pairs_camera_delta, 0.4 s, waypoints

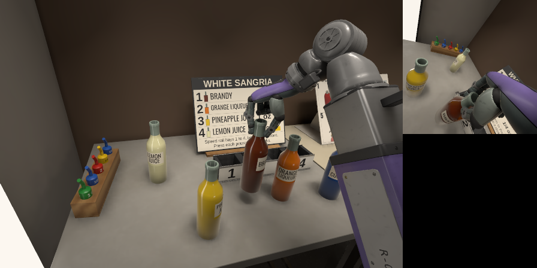R 142 -10 524, -3 89 46, -78 -31 54, 19, tips 15 30 122, 24 65 123, 5 64 122, -8 28 66, -17 30 58. Base. Camera 466, 3 -88 -46

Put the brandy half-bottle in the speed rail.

position x=-17 y=-45 z=+26 rotation rx=-0.1 ry=+16.8 rz=+8.5 grip=-15 thumb thumb_x=+4 thumb_y=+28 thumb_z=-13 index index_x=-3 index_y=-16 index_z=-5 middle middle_x=+0 middle_y=-12 middle_z=-5 ring ring_x=+0 ring_y=+0 ring_z=-2 little little_x=+0 little_y=+0 little_z=+0 | base forward=-1 left=+1 turn_left=+0.0
